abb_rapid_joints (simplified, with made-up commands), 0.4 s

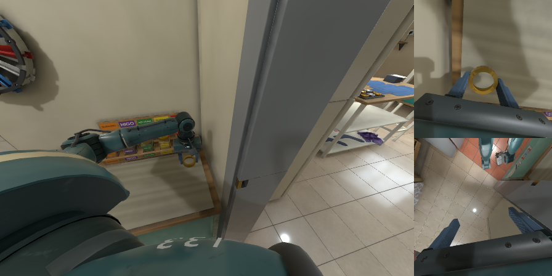R joints -21 134 55 105 137 -99 48, 348 -229 1291, 0 0 -100, 0 100 0, 110. L joints 45 57 -53 102 67 -92 75, 436 315 900, -1 0 -100, -61 79 1, 58. Torso joints 454. Base. Head 29 40. Camera 104 41 1391, 67 36 -64, 48 -88 0
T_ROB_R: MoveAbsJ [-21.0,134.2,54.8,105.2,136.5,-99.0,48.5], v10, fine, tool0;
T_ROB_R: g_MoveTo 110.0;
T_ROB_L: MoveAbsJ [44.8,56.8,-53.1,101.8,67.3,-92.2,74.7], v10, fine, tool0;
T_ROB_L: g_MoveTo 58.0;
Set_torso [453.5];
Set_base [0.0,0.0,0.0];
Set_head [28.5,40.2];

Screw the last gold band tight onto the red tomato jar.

T_ROB_L: MoveAbsJ [50.7,53.1,-46.2,84.3,66.2,-98.2,103.8], v300, fine, tool0;
T_ROB_L: g_MoveTo 48.6;
